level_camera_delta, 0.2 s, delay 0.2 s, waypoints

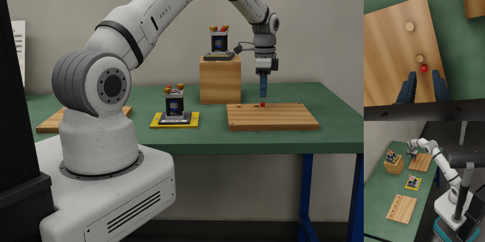R 261 314 1168, 0 100 0, 26 0 96, 26. Base. Camera 383, -1 33 95, 100 4 0

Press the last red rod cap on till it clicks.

R499524501500501500500 B500500500
